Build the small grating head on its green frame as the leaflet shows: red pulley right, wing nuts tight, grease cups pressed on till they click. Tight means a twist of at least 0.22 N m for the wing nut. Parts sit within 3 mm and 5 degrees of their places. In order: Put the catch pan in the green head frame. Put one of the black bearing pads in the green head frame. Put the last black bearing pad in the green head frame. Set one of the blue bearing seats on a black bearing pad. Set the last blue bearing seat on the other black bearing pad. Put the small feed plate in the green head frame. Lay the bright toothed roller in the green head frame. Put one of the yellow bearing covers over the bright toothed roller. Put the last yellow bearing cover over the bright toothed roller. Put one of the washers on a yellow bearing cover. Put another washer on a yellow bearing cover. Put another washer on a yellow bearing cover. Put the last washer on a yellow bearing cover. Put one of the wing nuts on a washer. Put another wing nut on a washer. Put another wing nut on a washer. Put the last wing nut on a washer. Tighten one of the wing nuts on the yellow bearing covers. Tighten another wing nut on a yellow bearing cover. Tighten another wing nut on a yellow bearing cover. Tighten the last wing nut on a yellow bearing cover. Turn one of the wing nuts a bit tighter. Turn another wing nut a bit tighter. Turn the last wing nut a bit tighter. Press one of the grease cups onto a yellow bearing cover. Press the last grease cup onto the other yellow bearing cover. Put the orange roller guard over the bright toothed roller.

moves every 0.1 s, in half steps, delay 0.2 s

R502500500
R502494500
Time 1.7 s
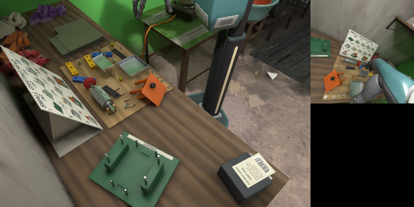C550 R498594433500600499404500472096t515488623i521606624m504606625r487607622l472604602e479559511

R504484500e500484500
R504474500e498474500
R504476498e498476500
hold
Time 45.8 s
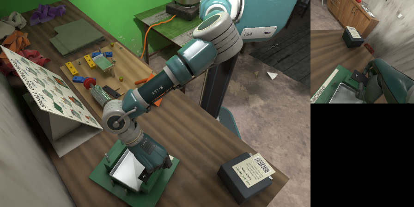C550 R497660323499600501586501448013t517527607i517566608m506545563r490542556l478542551e538577367

R502508504
R502508502
R502510502
R502510502
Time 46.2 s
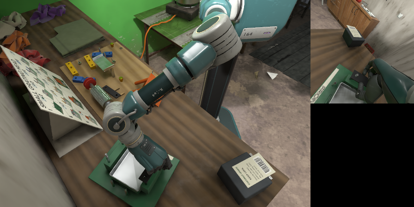C550 R497662323499600501586501448013t517527607i517566608m506545563r490542556l478542551e538578367

R502510504
R502510504
R502510502
R502510502
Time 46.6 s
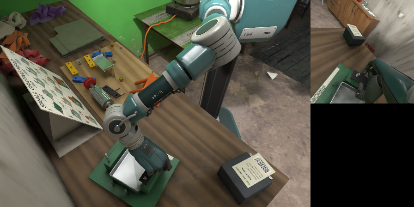C550 R497665323499600501586501448013t517527607i517566608m506545563r490542556l478542551e538579367

R502498502
hold
hold
hold
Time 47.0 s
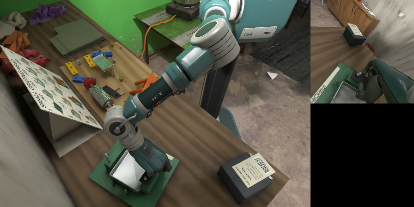C550 R497666323499600501586501448013t517527607i517566608m506545563r490542556l478542551e537581367

hold
hold
R502494502
R502492502
hold
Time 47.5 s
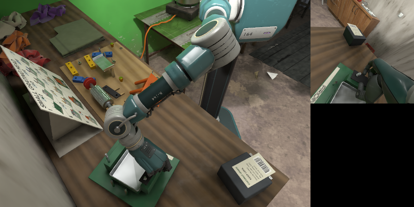C550 R497666323499600501586501448013t517527607i517566608m506545563r490542556l478542551e537580367

hold
hold
R502500502
R502504502498498500500
R502510502
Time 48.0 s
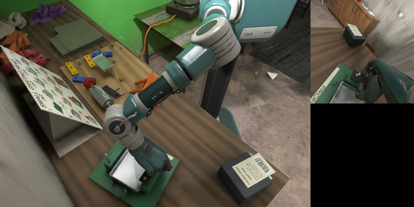C550 R497665323499600501586501448013t517527607i517566608m506545563r490542556l478542551e537580367

R502510502
R502510502
R502510502
R502510502
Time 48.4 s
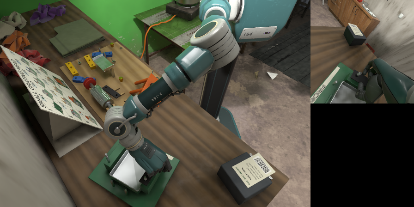C550 R497667322499600500586501449013t517527607i517566608m506545563r490542556l478542551e537581367

R502510502
R502510502
R502510502
R502510504
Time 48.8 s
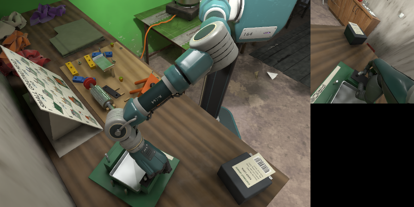C550 R497669322499600500586501449013t517527607i517565608m506545563r490542556l478542551e537583366

R500510504
R500508502
R502506502
R502504502
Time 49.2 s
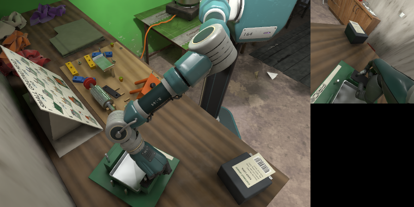C550 R497672322499600500586501449013t517527607i517566608m506545563r490542556l478542551e536584366

R502504502
R502502502
R502502502
R502502502
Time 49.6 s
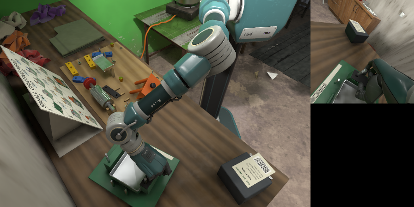C550 R497673322499600500586501449013t517527607i517566608m506545563r490542556l478542551e536585366

R502502502
R502504502
hold
R502498502
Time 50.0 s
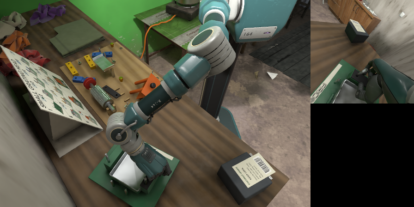C550 R497674322499600500586501449013t517527606i517566608m506545563r490542556l478542551e536586366

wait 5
Rt500504498r500501500
Rt500502499i501497499
Rt500499500i500501500r500499500
Rr500499500
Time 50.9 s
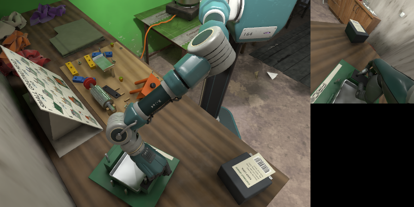C550 R497674322499600500586501449013t517527607i517566608m506545563r490542556l478542551e536586366

Rt500498500i500502500
Rt499497500i499503500
Rt499495500i499504500
Ri499505500m500499505r500500503l500498504
Rm500498507r500499503l500499503
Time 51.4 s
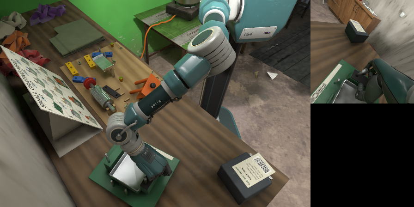C550 R497674322499600500586501449016t517525607i517568608m506545563r490542556l478542551e536586366

Rm500498508r500499507l501498506
Rm500500506l501500503
R502494504m500501504l500500503
R502486504m500501503r500500502l500500502
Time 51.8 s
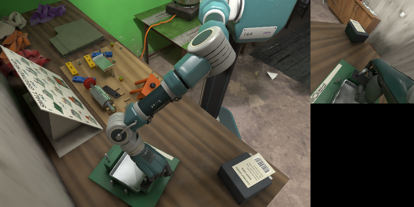C550 R497674322499600500586501449022t516521607i517572608m506543569r490541560l478540554e536586366

R502468502r500500502
R502450502r500500502
R502458502r500500502l501500501
R504480502
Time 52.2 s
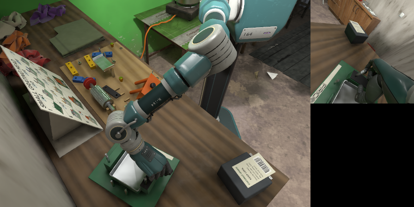C550 R497671322499600500586501449022t516521606i517573608m506543574r490540564l478540558e536583366

R502496502
Rl500499501
hold
R502490502
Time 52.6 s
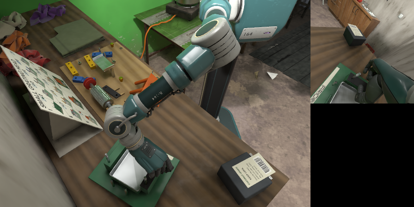C550 R497665322499600500586501449022t516521606i517573608m506543574r490540566l479540559e537580367

R502480502
R504476502
R504480504
R502486504
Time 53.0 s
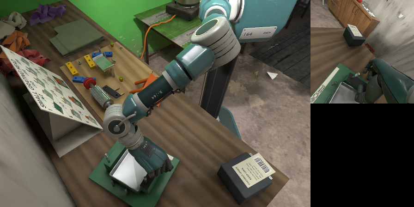C550 R497663322499600500586501449022t516521606i517573608m506543574r490540566l479539560e538579367

hold
hold
hold
Rt501501500i500501501
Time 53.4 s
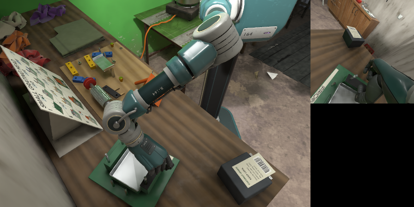C550 R497661322499600500586501449022t516521606i517573608m506543574r490540566l478539560e538577367

Rt518510503i499512505m499500510r500500502
Rt540529499i501538507m498517538r499503524l501498507
Rt549548488i504554499m497564550r495536552l495514535
Rt534560473i507553487m499599525r493588540l486552543
Rt504559465i508531487m500594490r494596511l479580520
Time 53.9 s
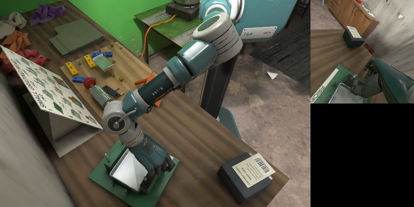C550 R497661322499600500586501449021t544536610i516597616m505548599r490539580l479537564e538577367

Ri507514490r497568484l482568495
Rt490518488i505506495m500511492l493529489
Rt493503501i503498502m500484511l499508494
Rt494492511i502487511m500432521r502468517l502489507
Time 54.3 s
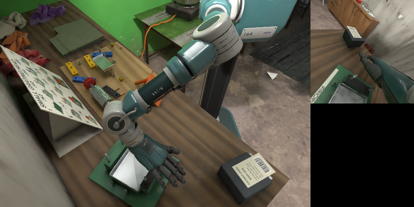C550 R497661322499600500586501449030t562601574i525639602m504651605r483637605l459614593e538577367

Rt487484517i502474519m501398486r505415507l510452510
Rt479479516i502480514m501411452r507400466l518423484
Rt479484510i502487507m501455440r505432440l516436456
Rt486491505i500490504l512469455
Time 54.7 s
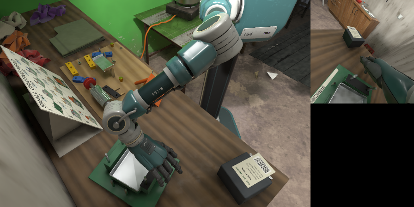C550 R497661322499600500586501449000t551591588i528623615m505563616r486581620l465586604e538577367

Rt495497502
Rt499498501m500500496r500500497l501500495
R498492508500494500500i500499501m500500498r500500498l500500498
R489474528502480500500t500498500r500501498l501500498
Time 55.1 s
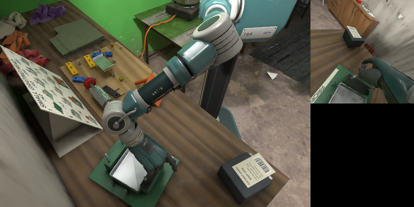C550 R497661322499600500586501449000t533580595i529610621m505540565r490537560l478536558e538577367

R477462555502464502500t500499499r500501498
R466470579500448502500t499500499l501500498
R458486591500436502500
R456496593502432502500l500501499
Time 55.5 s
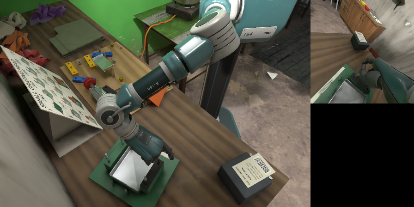C550 R493656330498600500594502467000t533578595i529610621m505540564r490537559l479536556e536575368

R462502589502432504500
R464504585502432504500
R466506581500432504500
R466506579500432502500
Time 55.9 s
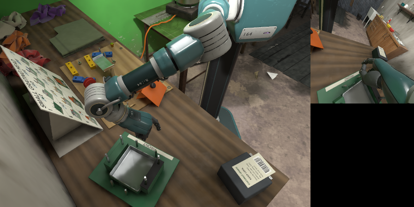C550 R484655349496600499599505515000t532578594i529610621m505540564r490538559l478537555e532576369

R466508577500432502500e504506498
R468510575500432504500
R468508575498432504500
R468508577498432502500
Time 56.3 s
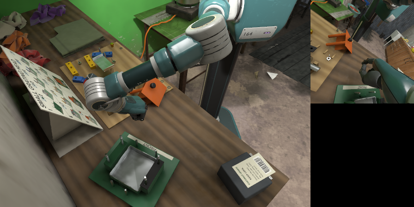C550 R476657365495600495579507561000t532578594i529610621m505540564r490538559l478537555e533578368

R466510577498432502500
R466512575498432504500
R466512577498432504500
R466512579498432502500
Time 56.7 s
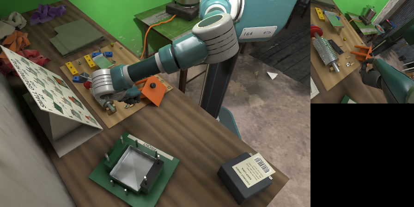C550 R469659381497600491540510591000t532578594i529610621m505540564r490538559l478537555e537577367

R464512581498432502500
R462516583498432502500
R460518587496432500500e449456527
R454522593496432500500e419444544
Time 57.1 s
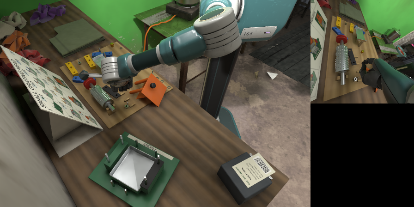C550 R461662397501599488491512599000t532578594i529610621m505540564r490538559l478537555e538574368

R456532591496436502500
R470544571498450502500
R483544544500466502500
R493526520500482502500
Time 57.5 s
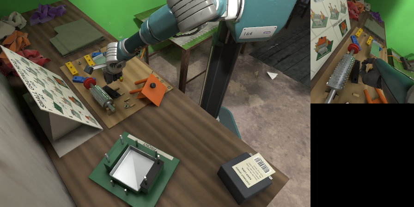C550 R452668415508599487448515584000t532578594i529610621m505540564r490538559l478537555e522562377

R500508506500494502500
hold
R502498502
hold
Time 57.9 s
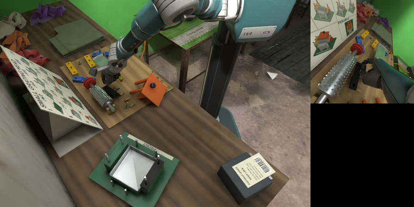C550 R450673419509599488438515577000t532578594i529610621m505540564r490538559l478537555e512560384

hold
R500498504
R498498504
hold
hold
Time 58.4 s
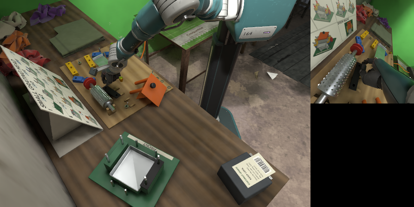C550 R450673419509599488438515577000t532578594i529610621m505540564r490538559l478537555e512560384

hold
R502500502
R504504502
R504510500
R502512500
R502510500
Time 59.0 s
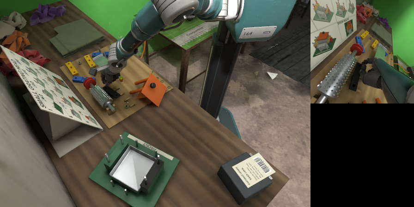C550 R450673419509599488438515577000t532578594i529610621m505540564r490538559l478537555e512560384

R502510500
R502510502502500502500
R502510502
R502510500
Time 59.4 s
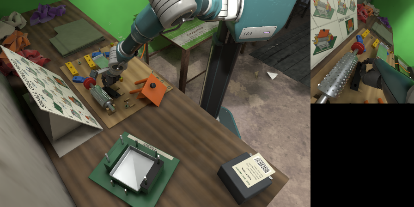C550 R450676419509599488438515577000t532578594i529610621m505540564r490538559l478537555e511562384

R502510502
R502508504
R502506502
R502504502
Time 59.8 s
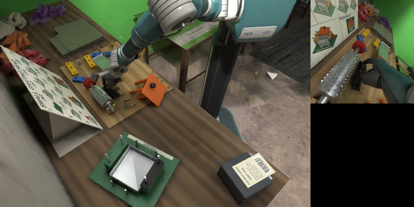C550 R450679419508599489438514577000t532578594i529610621m505540564r490538559l478537555e510564382

R502504502
R502504502
R502504502
hold
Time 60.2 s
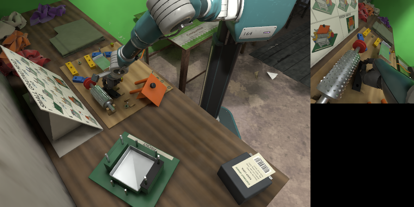C550 R450680419508599489438513577000t532578594i529610621m505540564r490538559l478537555e510565382

R502498502
hold
hold
hold
hold
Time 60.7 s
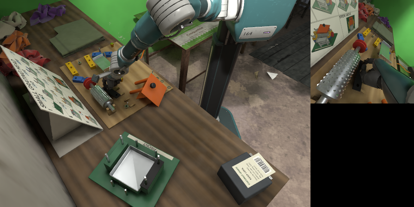C550 R450680419508599489438513577000t532578594i529610621m505540564r490538559l478537555e510566382

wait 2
R502500502
hold
R502502502
hold
R504500504
R506500508i500498501
R506500510
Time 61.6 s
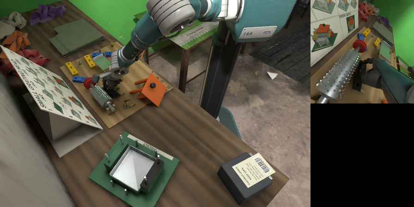C550 R450681419508599489438513577000t532578594i529611621m505540564r490538559l478537555e510566382

R508500512i499498501
R510502516
R510500516
R510500516498500498500
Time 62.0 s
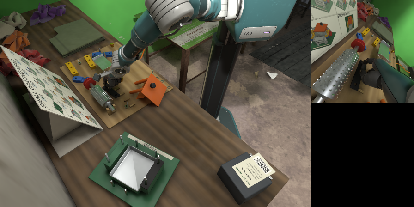C550 R451680421508599489438513577000t532578594i530610621m505540564r490538559l478537555e509565383

R510500516
R512500518i499499500
R510502516
R508500514
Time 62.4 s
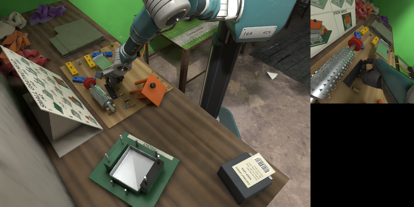C550 R453680424508599489438514577000t532578594i529610622m505540564r490538559l478537555e507563386

R508500514
R506500510
R506500508
hold
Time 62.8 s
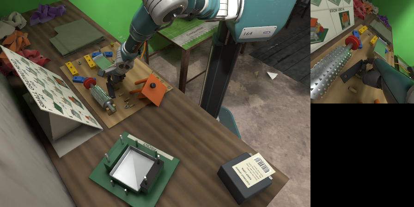C550 R454680426508599489438514577000t532578594i529610621m505540564r490538559l478537555e505561388

hold
hold
R502496502
R502492502
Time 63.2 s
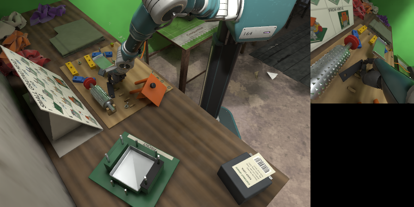C550 R454680427508599489438514577000t532578594i529610621m505540564r490538559l478537555e505561388

R502486502i500501500
R502480502
R502464500
R500450500
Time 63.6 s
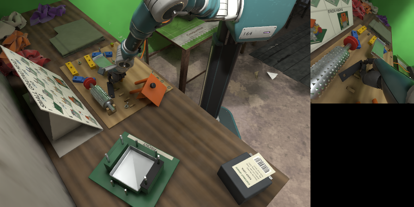C550 R455679427508599489438514577000t532578594i528610621m505540564r490538559l478537555e506560388

R502464502
hold
hold
R500500502
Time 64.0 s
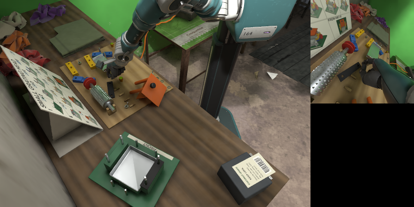C550 R455671427508599489438514577000t532578594i528610621m505540564r490538559l478537555e510554389

hold
hold
R504498502
R504498500
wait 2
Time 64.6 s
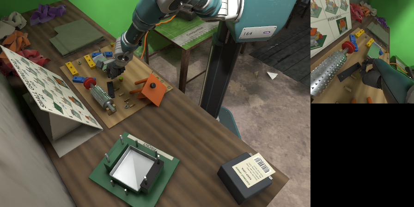C550 R455671427508599489438514577000t532578594i528610621m505540564r490538559l478537555e510554389

hold
Rt500498502i500499500
Rt499484516i496499501m500501502
Rt493452531i491497502m501501505r500500502
Rt489425528i491496502m501503508r500501503l500501502
Rt487432516i492496502m501502507r500502506l501501502
